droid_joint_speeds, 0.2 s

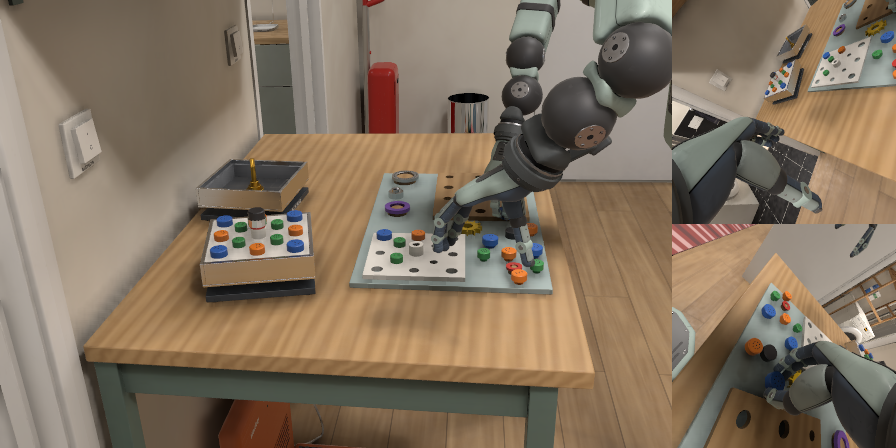R joints 124 39 32 133 15 8 -83, 368 -116 43, 0 -8 -100, 37 93 -8, 21, tips 13 23 104, 20 57 105, 5 56 105, -9 34 53. L joints 143 0 -59 124 -68 -7 -49, 414 338 183, 1 0 -100, -90 44 -1, 81, tips 13 10 103, 18 -89 104, 3 -89 105, -11 -90 102. Torso joints 734. Base. Camera 439 1123 563, 17 -90 -40, -98 -16 -5

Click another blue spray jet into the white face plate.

[-0.12, -0.32, 0.24, -0.43, -0.08, -0.25, 0.24, 0.93, 0.000, 0.000, 0.000, 0.000, -0.005, -0.001, 0.000, -0.008, 0.001, 0.000, 0.000, -0.006, 0.00, -0.01, 0.00, 0.00, 0.00, 0.00, 0.00, 0.00, 0.000, 0.000, 0.000, 0.000, 0.000, 0.000, 0.000, 0.000, 0.000, 0.000, 0.000, 0.000, 0.000, 0.000, 0.000, 0.00]
